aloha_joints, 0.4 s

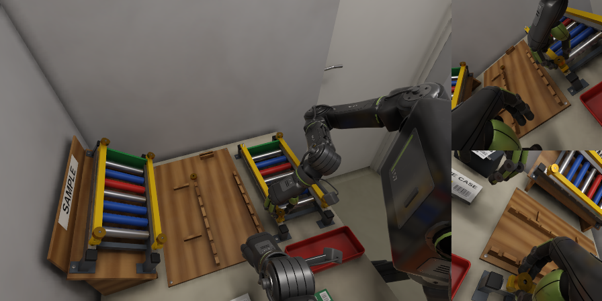R joints 50 30 -76 135 26 -93 64, 338 -20 97, -2 -1 -100, 90 43 -2, 19, tips 14 31 124, 24 64 125, 5 64 125, -10 43 56, -22 42 51. L joints 65 71 -74 136 72 -53 11, 352 164 150, 0 -1 -100, -58 81 -1, 35, tips 15 -22 124, 24 -72 125, 6 -72 125, -10 -40 66, -21 -39 59. Torso joints 463. Base. Camera 329 420 782, 26 -67 -70, -95 -31 -6
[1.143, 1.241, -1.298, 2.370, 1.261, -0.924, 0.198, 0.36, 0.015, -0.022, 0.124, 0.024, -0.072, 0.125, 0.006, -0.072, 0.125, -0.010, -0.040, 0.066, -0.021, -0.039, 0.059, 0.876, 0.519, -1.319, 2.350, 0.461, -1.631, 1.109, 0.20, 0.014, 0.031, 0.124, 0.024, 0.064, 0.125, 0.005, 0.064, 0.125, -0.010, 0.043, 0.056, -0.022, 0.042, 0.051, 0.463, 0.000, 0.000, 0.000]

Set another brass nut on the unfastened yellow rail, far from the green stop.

[1.142, 1.241, -1.299, 2.370, 1.260, -0.923, 0.198, 0.36, 0.015, -0.022, 0.124, 0.024, -0.072, 0.125, 0.006, -0.072, 0.125, -0.010, -0.040, 0.066, -0.021, -0.039, 0.059, 0.829, 0.370, -1.325, 2.319, 0.321, -1.940, 1.393, 0.04, 0.017, 0.048, 0.118, 0.023, 0.055, 0.122, 0.006, 0.056, 0.121, -0.011, 0.043, 0.056, -0.022, 0.042, 0.051, 0.463, 0.000, 0.000, 0.000]
